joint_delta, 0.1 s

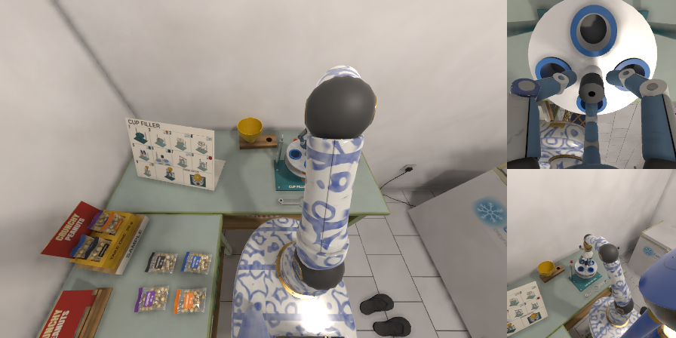R joints -16 25 -35 101 17 59 93, 502 -91 208, 0 1 -100, -48 -88 -1, 43, tips 0 -30 146, 25 15 146, -25 15 147. Torso joints 589. Base. Camera 12 152 757, 57 1 -82, 1 -100 0

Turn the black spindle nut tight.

R549488565497465498235499t500500500i500500500m500500500 B500500500
